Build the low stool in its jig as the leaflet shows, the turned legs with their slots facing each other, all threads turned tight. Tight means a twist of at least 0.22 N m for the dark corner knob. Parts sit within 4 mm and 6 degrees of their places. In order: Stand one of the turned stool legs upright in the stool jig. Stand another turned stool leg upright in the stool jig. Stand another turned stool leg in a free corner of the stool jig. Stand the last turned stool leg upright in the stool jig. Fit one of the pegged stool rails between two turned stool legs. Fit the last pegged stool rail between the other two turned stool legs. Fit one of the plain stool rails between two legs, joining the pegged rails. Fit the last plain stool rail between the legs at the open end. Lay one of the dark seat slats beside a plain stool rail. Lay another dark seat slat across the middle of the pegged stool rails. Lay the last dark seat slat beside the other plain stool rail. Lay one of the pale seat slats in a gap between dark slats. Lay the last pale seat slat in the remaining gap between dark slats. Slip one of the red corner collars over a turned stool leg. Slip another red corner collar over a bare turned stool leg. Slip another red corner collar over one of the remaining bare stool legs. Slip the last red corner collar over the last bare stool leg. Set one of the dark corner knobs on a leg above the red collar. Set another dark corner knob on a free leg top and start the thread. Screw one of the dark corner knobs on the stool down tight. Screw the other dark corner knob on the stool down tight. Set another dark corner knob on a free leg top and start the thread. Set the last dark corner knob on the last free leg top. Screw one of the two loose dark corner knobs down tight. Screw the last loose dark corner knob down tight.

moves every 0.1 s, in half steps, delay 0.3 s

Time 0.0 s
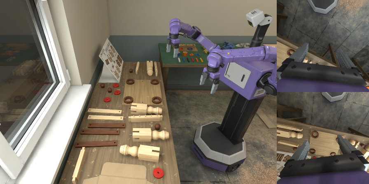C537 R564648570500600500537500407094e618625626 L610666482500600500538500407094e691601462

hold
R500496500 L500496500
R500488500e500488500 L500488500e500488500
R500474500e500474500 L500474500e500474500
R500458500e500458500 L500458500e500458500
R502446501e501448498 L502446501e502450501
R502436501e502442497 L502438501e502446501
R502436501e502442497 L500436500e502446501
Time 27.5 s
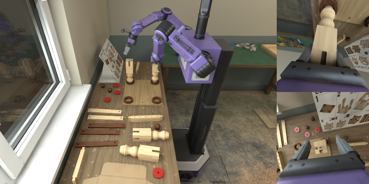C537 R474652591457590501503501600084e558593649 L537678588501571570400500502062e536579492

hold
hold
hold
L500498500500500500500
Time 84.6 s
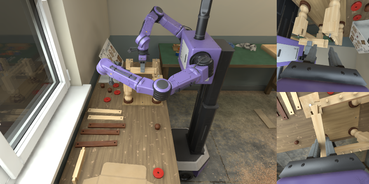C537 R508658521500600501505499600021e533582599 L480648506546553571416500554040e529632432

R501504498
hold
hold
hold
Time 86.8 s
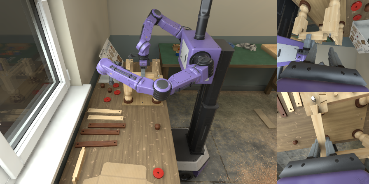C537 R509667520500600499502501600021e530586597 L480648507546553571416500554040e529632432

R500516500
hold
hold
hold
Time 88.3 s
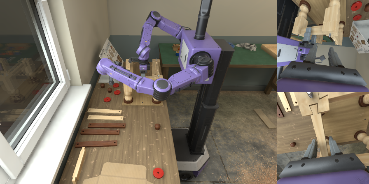C537 R509674520500600499502501600040e529589596 L480648507546553571416500554040e529632432

R503426507
R504442516
R505464519
R502484515
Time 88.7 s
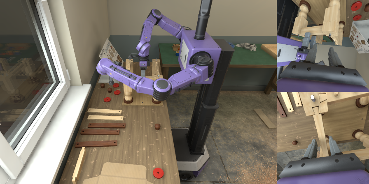C537 R509665520500600499502501600040e530586597 L480648507546553571416500554040e529632432

R502494508
hold
hold
hold
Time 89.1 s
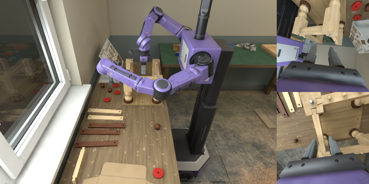C537 R509659523500600499501501600040e533582600 L480648507546553571416500554040e529632432

hold
hold
Re504502498 Le499504502
R500498500e505506499 L500498500e497508501
Re509512501 Le496512502
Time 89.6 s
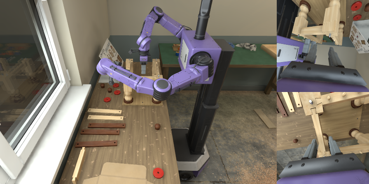C537 R509659523500600499502501600040e533582601 L480648507546553571416500554040e529632432

Re509518501 Le496516502
Re511522502 Le496518502
Re511526502 Le495520504
Re513528501 Le495524504
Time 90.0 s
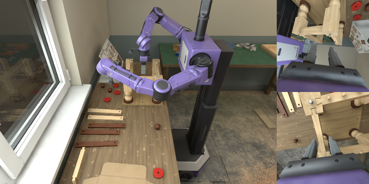C537 R509659523500600499502501600040e534583601 L480648507546553571416500554040e529633432

Re513530501 Le494526506
Re514532499 Le494524506
Re514532499 Le494524506
Re515532498 Le496524507
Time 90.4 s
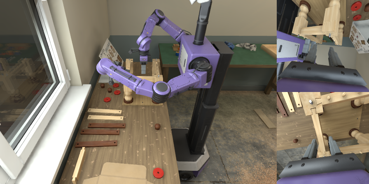C537 R509659523500600499501501600040e536587601 L480648507546553571416500554040e529636432

Re515534498 Le495526509
Re515536498 Le495526509
Re515536495 Le494526510
Re515536495 Le495526511
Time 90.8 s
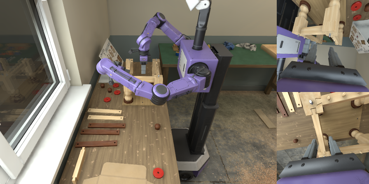C537 R509659523500600499502501600040e538593601 L480648507546553571416500554040e528641433

Re513532494 Le495522511
Re512528496 Le497520510
R500502500e509524496 L502500501e498516508
Re507520497 L502502501e499512506
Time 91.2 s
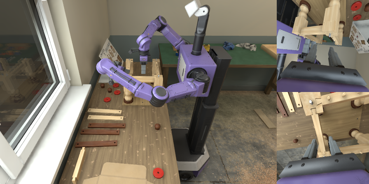C537 R509659523500600499502501600040e541599601 L480648507546553571416500554040e527645435

L500502500e501510503
hold
hold
hold
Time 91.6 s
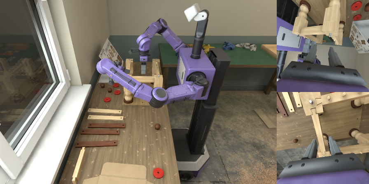C537 R509659523500600499501501600040e542603600 L480648507546553571416500554040e526648436

hold
R503498511
R506496520
R506494520
hold
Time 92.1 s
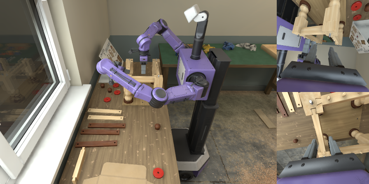C537 R509659523500600499502501600040e543604600 L480648507546553571416500554040e526649436

hold
hold
hold
B503500495
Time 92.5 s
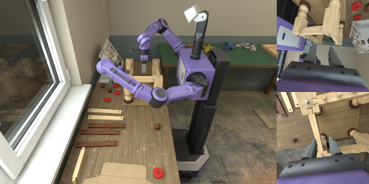C537 R510658526500600499502501600040e544604603 L480648507546553571416500554040e526649436

B512500482
B523499464
R490504505 L491504506 B533498449
L489506510499502497500 B538498441
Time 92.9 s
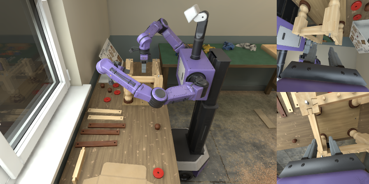C537 R510658526500600499503501600040e544604603 L479648508547553571416500555040e526649437

B538498442
R503498502 B534498449
B525499462
L508496495 B513500481
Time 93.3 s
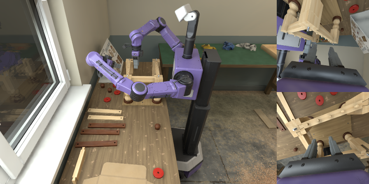C537 R495659544500600499518501598040e542604613 L462648530558553562426501567040e501649450

R506498494
R505498491 L506496490
hold
hold
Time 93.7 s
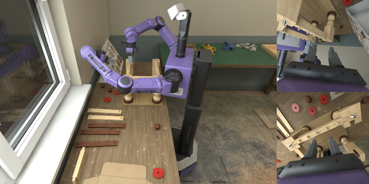C537 R488659556500600499527501596040e541604621 L454648546564553556433501575040e481649465

hold
hold
hold
R500496512497510501500 L499508478496498502500
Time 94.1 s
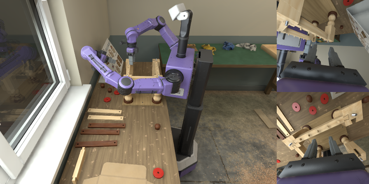C537 R488658555500600499527501596040e541604621 L454648544563553557433501574040e481649465

R497492528494520499500 L492518455491494504500
R491484553488536497500 L485532421483490509500
R491480569483548494500 L480542394479488511500
R489476580481556493500 L477548376476486513500e530502415
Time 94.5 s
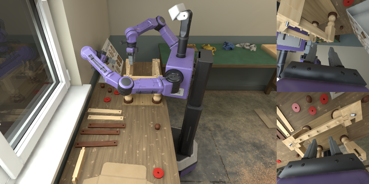C537 R488658556500600498530502596040e541604621 L454649542563554556433501574040e481649464

R490474585479560492500 L476552366473486514500e533506419
R488472589478562489500 L475554363473486514500e534508425
R486472592479564488500 L475556363473484514503
R485472591479564485500 L475556363473484514500
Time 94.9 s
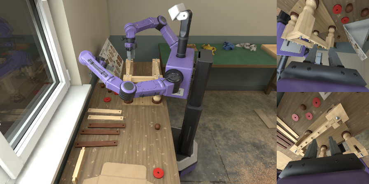C537 R486655567501599488555509583040e545605631 L451656525555564554427505568040e485649452

R486472589480562483500 L473554362473484514503
R487472591478562482500 L473552362472484516500
R487472591479560480500 L473552362474482517500
R487472588480558479500 L473552362475482515500e542514450
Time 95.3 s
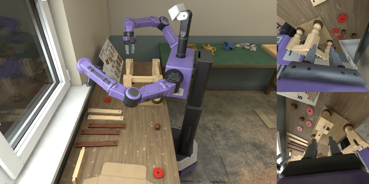C537 R484650582502597475582513556040e551609641 L447665502544576548420509560044e492650439

R487474583482554480500 L473552362476482516506e539518456
R490478567485544482500 L474554361476482516500
R492484551488534486500 L474552361477480519500
R496490530494520491500 L474552361477480519500
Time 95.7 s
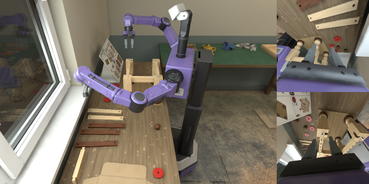C537 R481645597502593463597507523040e556612648 L443674479533586540414510549050e499651430

L473550362477480519504
L473550362480480518500
L472550361481478519500
L472550361480478521500
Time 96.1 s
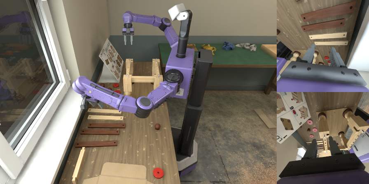C537 R480643606501590456600500504040e558614650 L439683455520593531408507538054e506653423

L472550361480478521500
L473550362482478522500
L473550362482478522503
L472548361484478523500
